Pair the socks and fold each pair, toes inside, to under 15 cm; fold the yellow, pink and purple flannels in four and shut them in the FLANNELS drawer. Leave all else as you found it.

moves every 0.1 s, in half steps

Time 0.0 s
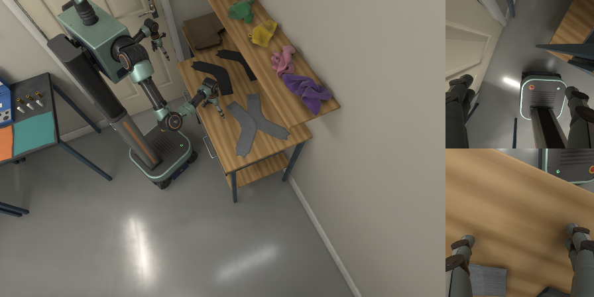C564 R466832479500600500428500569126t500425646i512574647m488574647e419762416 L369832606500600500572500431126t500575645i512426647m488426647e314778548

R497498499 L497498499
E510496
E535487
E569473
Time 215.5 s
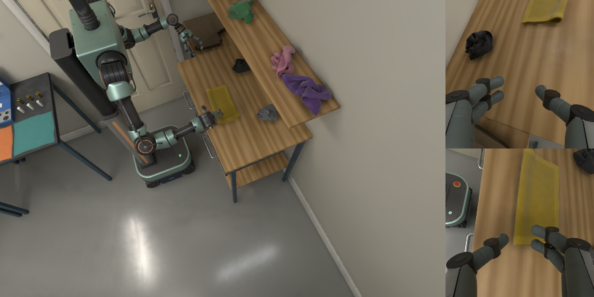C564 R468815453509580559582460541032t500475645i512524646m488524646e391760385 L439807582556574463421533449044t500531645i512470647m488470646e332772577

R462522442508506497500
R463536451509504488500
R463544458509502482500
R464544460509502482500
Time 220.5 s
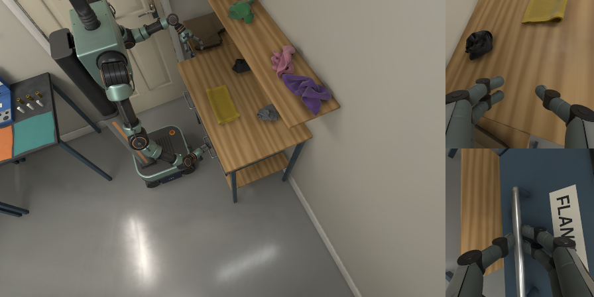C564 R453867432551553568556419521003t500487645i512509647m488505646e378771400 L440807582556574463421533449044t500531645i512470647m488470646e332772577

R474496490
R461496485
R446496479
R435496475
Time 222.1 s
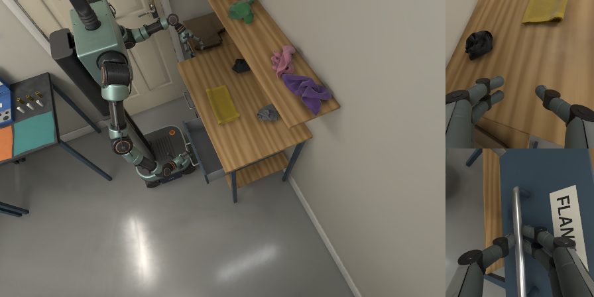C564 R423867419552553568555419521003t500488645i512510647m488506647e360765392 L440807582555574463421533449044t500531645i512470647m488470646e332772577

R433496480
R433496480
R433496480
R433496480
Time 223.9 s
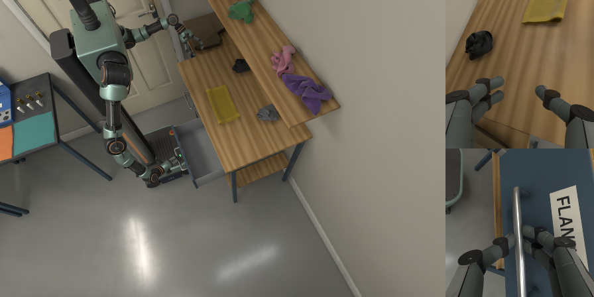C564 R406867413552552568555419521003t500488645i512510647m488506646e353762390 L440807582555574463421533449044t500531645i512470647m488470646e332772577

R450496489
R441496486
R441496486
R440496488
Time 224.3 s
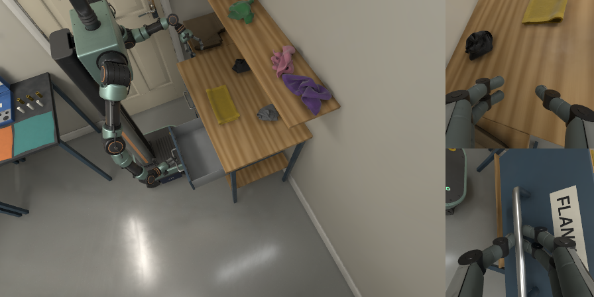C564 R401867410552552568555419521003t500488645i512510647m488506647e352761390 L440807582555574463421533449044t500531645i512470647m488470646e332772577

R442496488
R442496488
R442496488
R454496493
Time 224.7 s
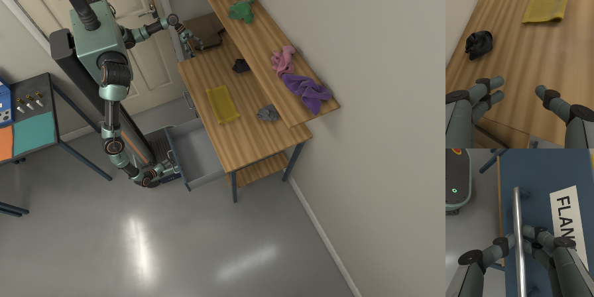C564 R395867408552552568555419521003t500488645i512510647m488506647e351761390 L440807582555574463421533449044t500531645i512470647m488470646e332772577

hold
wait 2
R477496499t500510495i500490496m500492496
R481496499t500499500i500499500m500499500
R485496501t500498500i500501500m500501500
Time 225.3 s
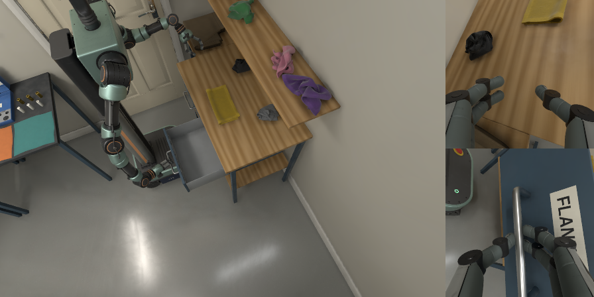C564 R394867407551553568555419521005t500487645i512511648m488507647e351761390 L440807582555574463421533449044t500531645i512470647m488470646e332772577

R490496498t500497500i500502500m500502500
R499498497t500497500i500502499m500501498
R505500498t500492500i500508499m500509498
Rt500491501i500510499m500513498
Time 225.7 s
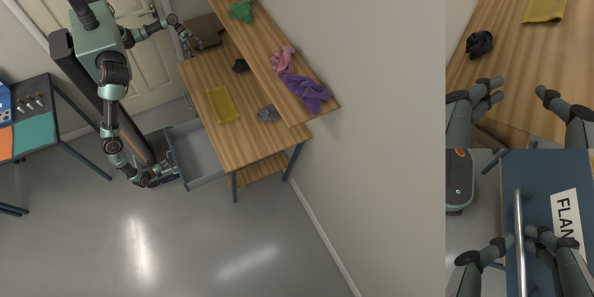C564 R393867407551553568556420521015t500482645i512515647m488513647e351761390 L439807582556574463421534449044t500531645i512470647m488470646e332772577

Rt500495500i500508499
Rt500498500i500504499m500505500
Ri500501500
hold
hold
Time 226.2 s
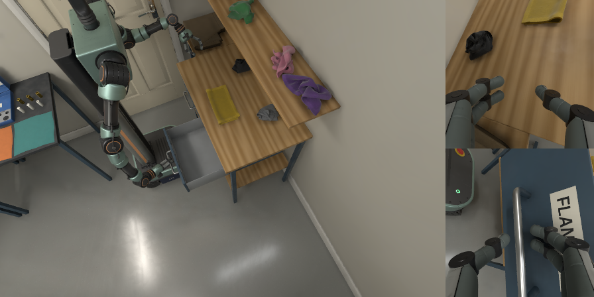C564 R393867407551553568556420521029t500477645i512523647m488523646e351761390 L439807582556574463421534449044t500531645i512470647m488470646e332772577

R493492491
R486484482
R482482476
R484484481
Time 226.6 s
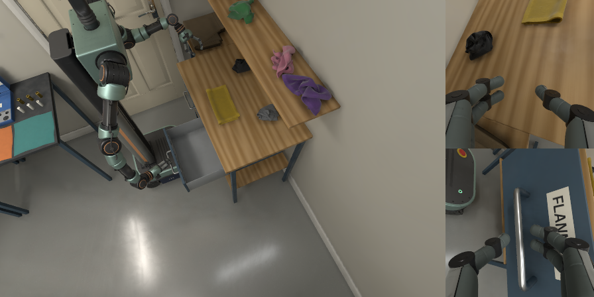C564 R391864403551553568556420521029t500477645i512523647m488523646e350759388 L439807582556574463421534449044t500531645i512470647m488470646e332772577

R490490487
hold
R500498500
hold
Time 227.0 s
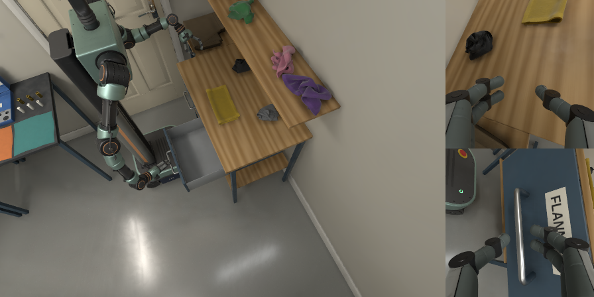C564 R390863402551553568556420521029t500477645i512523647m488523646e349758387 L439807582556574463421533449044t500531645i512470647m488470646e332772577

hold
B499500500
B491500500
B477500499
B467500499
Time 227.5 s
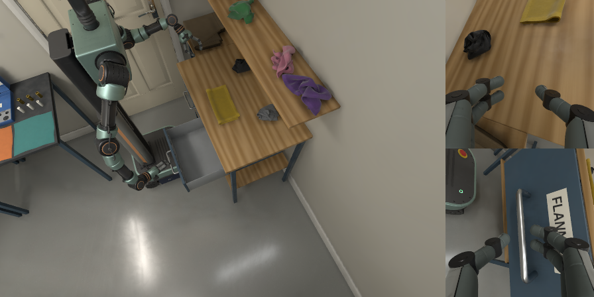C564 R388864401550554568556420521029t500477645i512523647m488523646e345758385 L437808581555575462421533449044t500531645i512470647m488470646e329772576

B468500499
R493498497501500498500 B480500499
hold
hold
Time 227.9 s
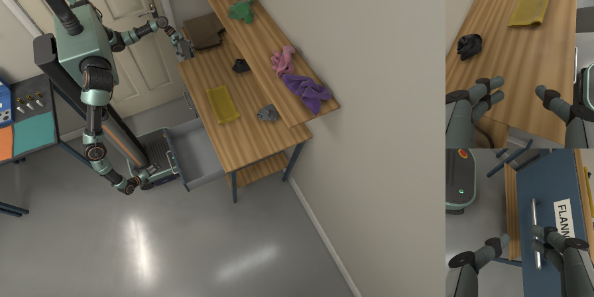C564 R375863397552552568555419521029t500477645i512523647m488523646e336758382 L425806576556574463421535449044t500531645i512470647m488470646e320772572

hold
hold
hold
hold
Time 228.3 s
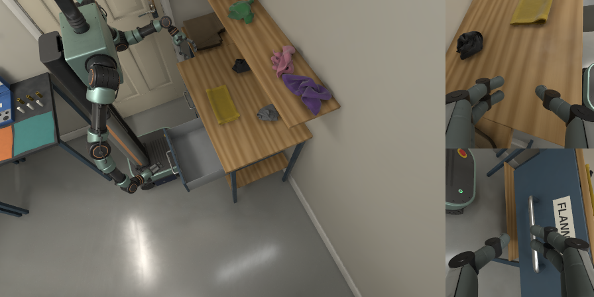C564 R379863398551553568555420521029t500477645i512523647m488523646e337758382 L428807578555574462421533449044t500531645i512470647m488470646e321772573

hold
hold
hold
hold
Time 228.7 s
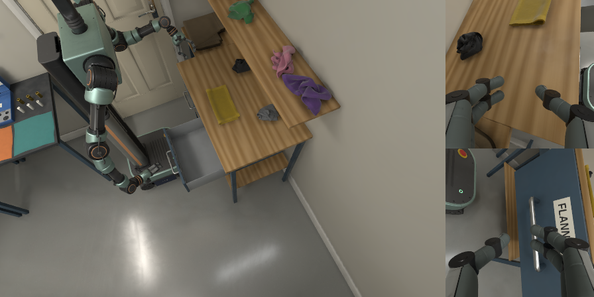C564 R378863398551553568555419521029t500477645i512523647m488523646e337758382 L428807577555574463421534449044t500531645i512470647m488470646e321772573

R505490498494496510500t500493500i500506500m500506500
R510482497488494521500t500487500i500512500m500512500
R512476496486494527500t500488500
R513476499486494525500
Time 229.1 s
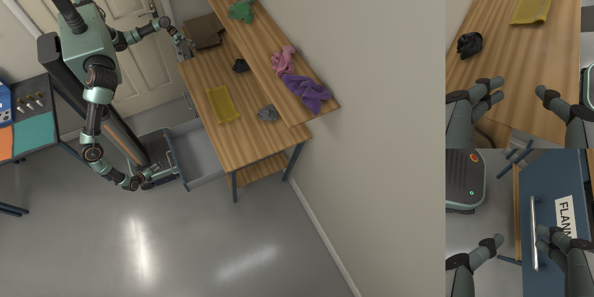C564 R380861397542563565564429528048t500467645i512532647m488532646e334749375 L428807577556574463421534449044t500531645i512470647m488470646e321772573

R515476499486492525500m500503500
R515478499486492525500
R515478499486494527500i500501500
R515478499486494527500
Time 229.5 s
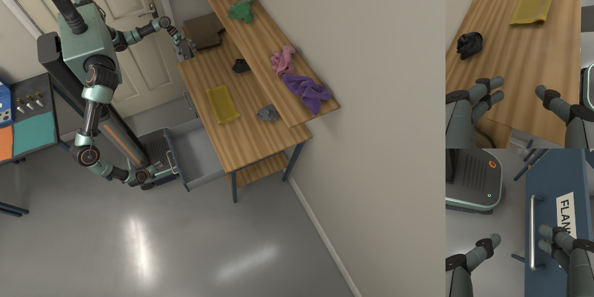C564 R382856397525576560574445539054t500464645i512535647m488534646e337739365 L428807577556574463421534449044t500531645i512470647m488470646e321772573

R513478499486494525500
R513478499486492525500
R515478499486494525500
R515478499484494524500
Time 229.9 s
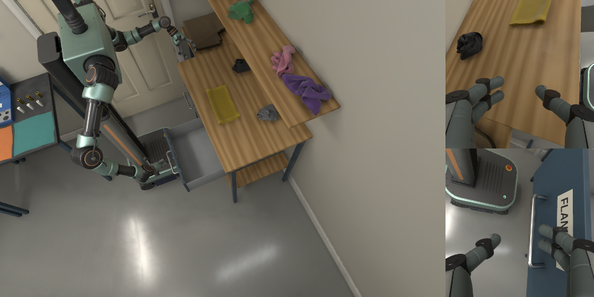C564 R385852396508585552580464548054t500464645i512535647m488535646e346732358 L428807577556574463421534449044t500531645i512470647m488470646e321772573

R515474501481490521500
R513470505481486516500
R514468508480484514500
R514468508478484513500
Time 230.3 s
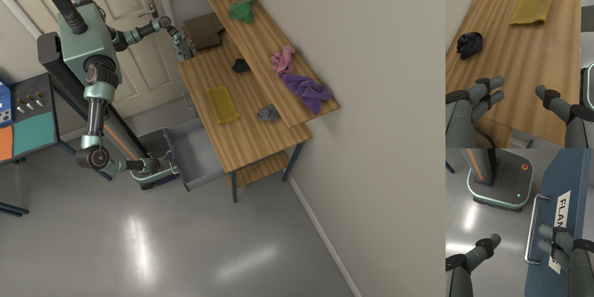C564 R388847397492591540579481559054t500464645i512535647m488535646e356725354 L428807577555574463421533449044t500531645i512470647m488470646e321772573

R514468508478484513500
R514468508480484514500
R514466508480482514500
R514468508478482513500
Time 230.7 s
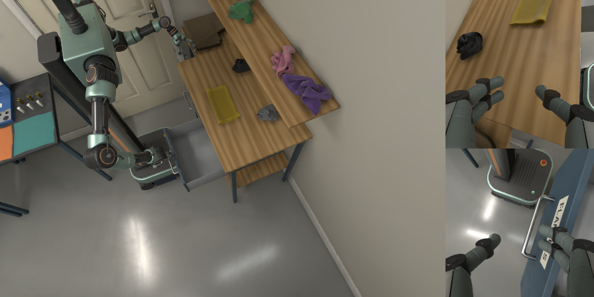C564 R391840398479595523571499570054t500464645i512535647m488535646e366722353 L428807577555574463421533449044t500531645i512470647m488470646e321772573

R514468509478484513500
R517468513481484510500
R536470529489480500500
R557474548497476490500
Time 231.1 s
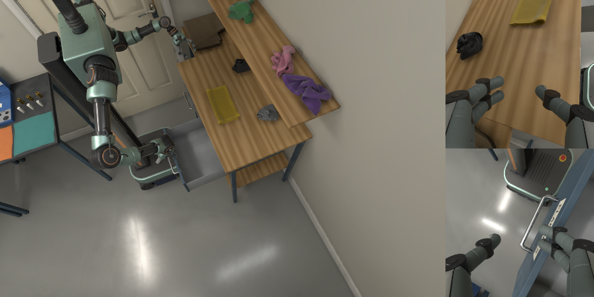C564 R397834401472596507561512578054t500464645i512535647m488535646e367728355 L428807577555574463421533449044t500531645i512470647m488470646e321772573

R565474559501474485500
R568474563502474484500
R569476561502476484500
R569476561502476484500
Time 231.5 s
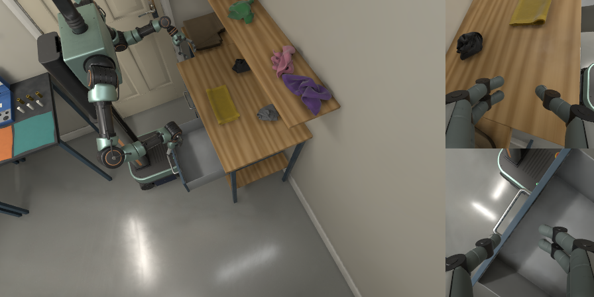C564 R412829414481598504547505588054t500464645i512535647m488535646e363746364 L428807577555574463421533449044t500531645i512470647m488470646e321772573

R567476560504474484500
R567476560503474486500
R562486562500478489500
R558496572500480494500
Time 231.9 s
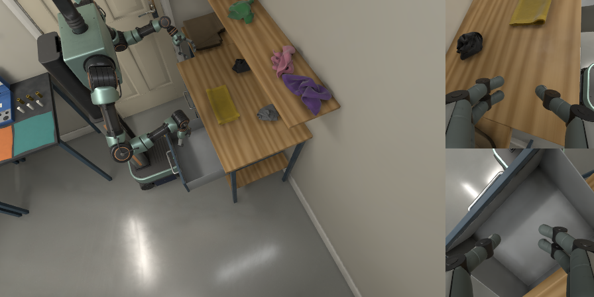C564 R426825426490599503531500595054t500464645i512535647m488535646e365763382 L428807577555574463421533449044t500531645i512470647m488470646e321772573

R555500575500480496500
R554500572500480496500
R556500573500480496500
R556500573500480496500
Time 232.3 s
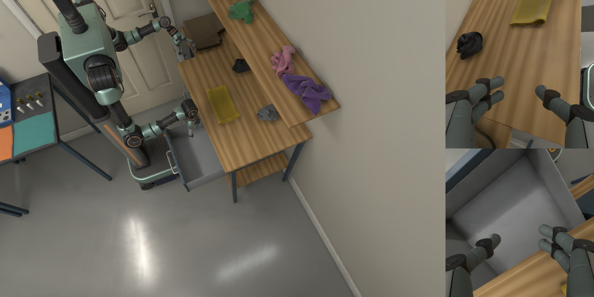C564 R438825442492600502516499599054t500464645i512535647m488535646e371775407 L428807577555574463421533449044t500531645i512470647m488470646e321772573

R556500573500480496500
R554500570500482496500
R556500571501482496500
R556500571501480496500
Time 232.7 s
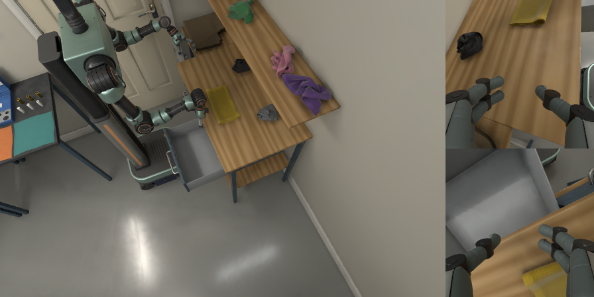C564 R450825457494600501502499600054t500464645i512535647m488535646e380777428 L428807577555574463421533449044t500531645i512470647m488470646e321772573

R556500571500480496500
R556500573500480496500
R556500573500480496500
R556500571501482496500
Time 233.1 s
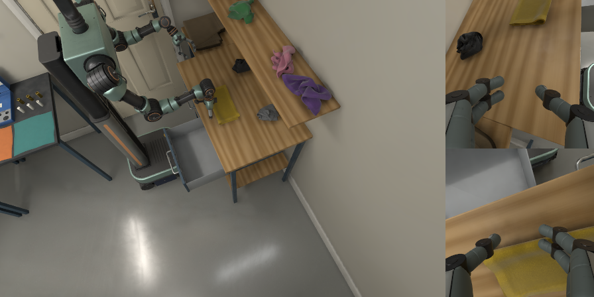C564 R463826473496600500487500599054t500464645i512535647m488535646e391773444 L428807578555574463421533449044t500531645i512470647m488470646e321772573

R556500571501482496500
R555500568500480494500
R554500570500480494500
R550500564501482496500
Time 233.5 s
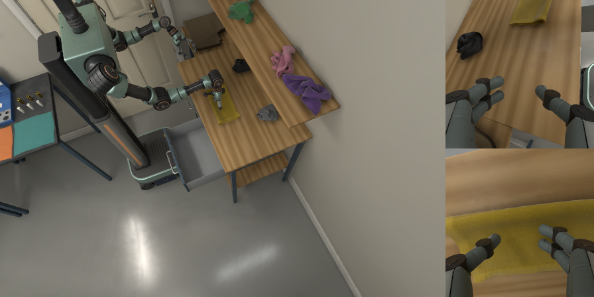C564 R475827488499600499473500596054t500464645i512535647m488535646e403764455 L428807578555574463421533449044t500531645i512470647m488470646e320772573

R533498543
hold
R497498497501500498500
hold
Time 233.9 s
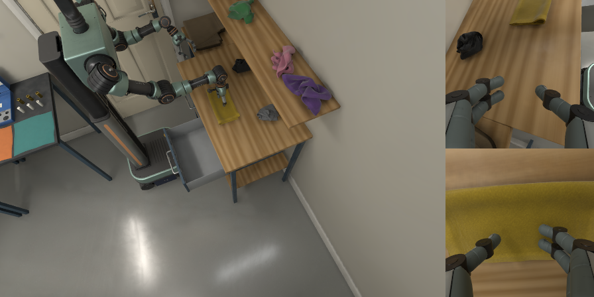C564 R479827494500600500469500595054t500464645i512535647m488535646e408759458 L428807578555574462421533449044t500531645i512470647m488470646e320772573

hold
R496506499502498501500t500496500i500504500m500505500
R492514499
R490516498502498501500
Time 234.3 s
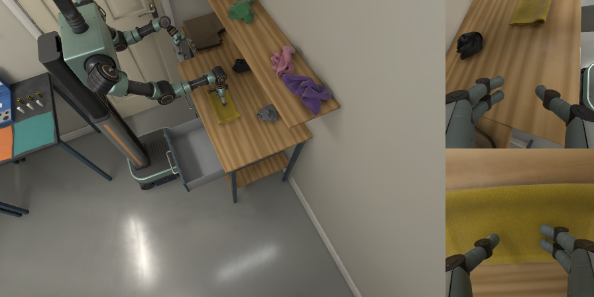C564 R479828494500600500468499595059t500461645i512537647m488538646e408759458 L428807578555574462421533449044t500531645i512470647m488470646e320772573

R489514500502498501500
R492512499
R494510498
R499508497
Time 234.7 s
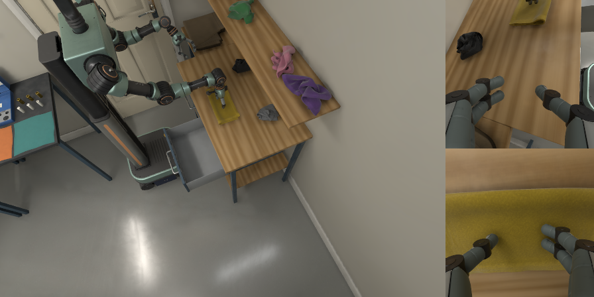C564 R477831494499600501467499594062t500460645i512539647m488539646e407760458 L428807577556574462421533449044t500531645i512470647m488470646e320772573

R499510497
R499510497
R499510497
hold
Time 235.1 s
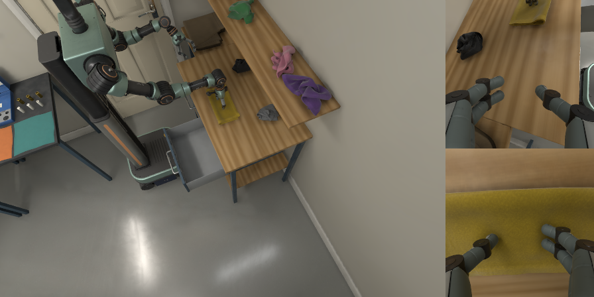C564 R477832494500600501467499594062t500460645i512539647m488539646e408759458 L427807577556574462421534449044t500531645i512470647m488470646e320772573

Rt500499501
Rm500500501
hold
Rt500504500i500496500m500496500
Rt500505500i500495500m500495500
hold
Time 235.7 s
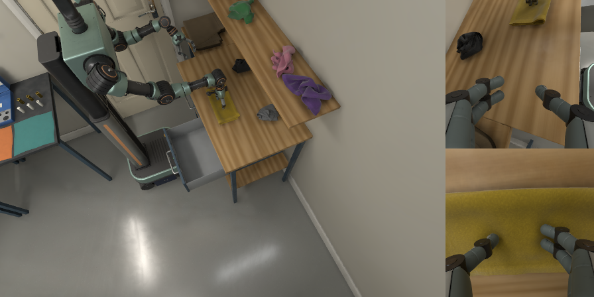C564 R478832494500600501467499594058t500462645i512537646m488538647e408759458 L427807578556574462421534449044t500531645i512470647m488470646e321772573

Rt500505500i500495500m500495500
Rt500505500i500495500m500495500
Rt500505500i500495500m500495500
Rt500505500i500495500m500495500
Rt500505500i500495500m500495500
Rt500505500i500495500m500495500
Rt500505500i500495500m500495500
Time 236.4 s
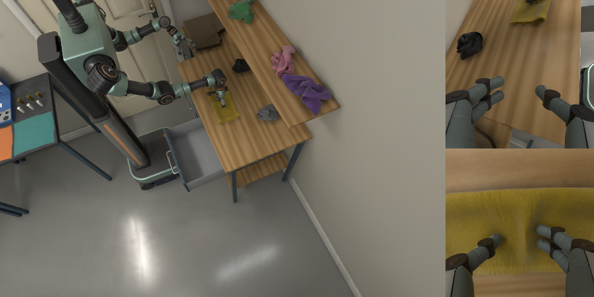C564 R478832494500600501467499594048t500467646i512531646m488532647e408759458 L428807578556574462421534449044t500531645i512470647m488470646e321772573

Rt500505500i500495500m500495500
Rt500505500i500495500m500495500
Rt500505500i500495500m500495500
Rt500505500i500495500m500495500
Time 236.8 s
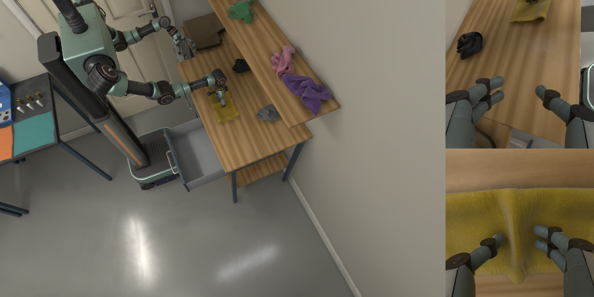C564 R478832494500600501467499594041t500470646i512527646m488528647e408759458 L428807578556574462421533449044t500531645i512470647m488470646e321772573

Rt500505500i500495500m500495500
Rt500505500i500495500m500495500
Rt500505500i500495500m500495500
Rt500505500i500495500m500495500
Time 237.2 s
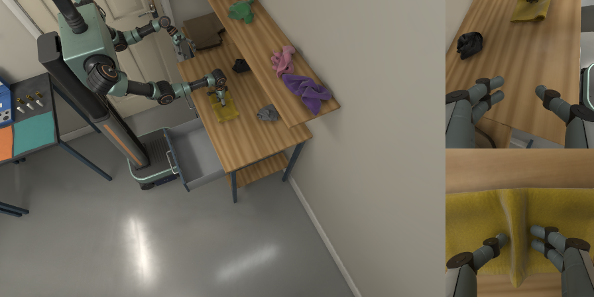C564 R478832494500600501467499594032t500474646i512523646m488524647e408759458 L427807578556574462421533449044t500531645i512470647m488470646e321772573

Rt500506500i500495500m500495500
Ri500495500m500495500
Rt500506500i500495500m500495500
Rt500506500i500495500m500495500
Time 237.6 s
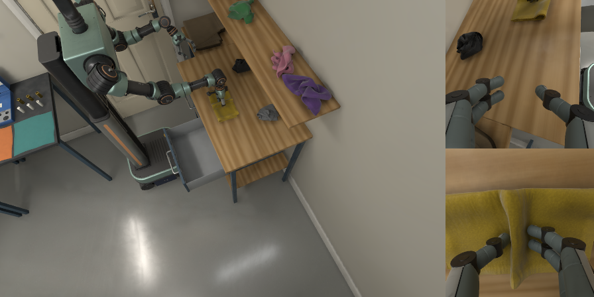C564 R478832494500600501467499594023t500479646i512518646m488519647e408759458 L427807578556574462421534449044t500531645i512470647m488470646e321772573

Rt500501499i500495500m500495500
Ri500495500m500495500
R494510498i500495500m500495500
Rm500495500
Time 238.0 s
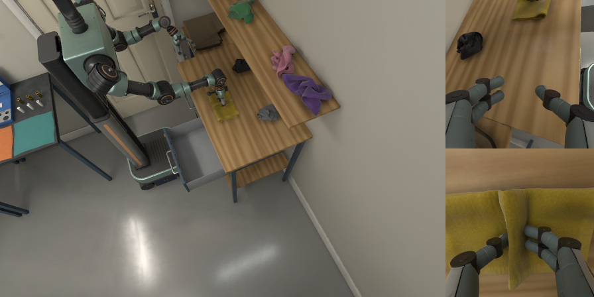C564 R478832494500600501467499594018t500479645i512514646m488515647e408759458 L428807578556574462421533449044t500531645i512470647m488470646e321772573

Rt500499500i500496500m500495500
Ri500496500m500495500
Ri500496500m500495500
Ri500496500m500495500
